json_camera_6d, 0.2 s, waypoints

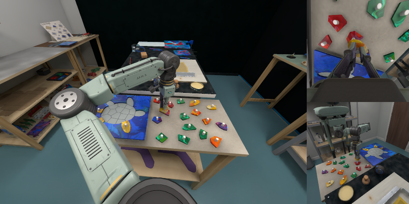R 62 20 606, 1 74 67, 31 64 -71, 10. Base. Camera 495, 0 -74 -67
{"arm": {"position": [0.062, 0.020, 0.606], "rotation": [0.952, -0.211, 0.222, 0.306, 0.638, -0.706], "gripper": 0.010}, "base": [0.000, 0.000, 0.000]}

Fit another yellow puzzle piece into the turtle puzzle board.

{"arm": {"position": [0.012, 0.020, 0.606], "rotation": [0.998, 0.037, -0.041, -0.055, 0.670, -0.740], "gripper": 0.007}, "base": [0.000, 0.000, -0.001]}
